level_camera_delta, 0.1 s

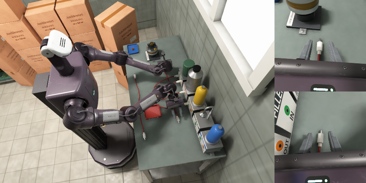R 135 1140 508, 18 73 -65, -96 0 -27, 38. L 69 1140 1007, -10 62 78, 99 0 13, 38. Base. Camera 1198, -11 84 53, 99 13 0

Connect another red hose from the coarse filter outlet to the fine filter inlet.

R502511499 L499510503 B500500500
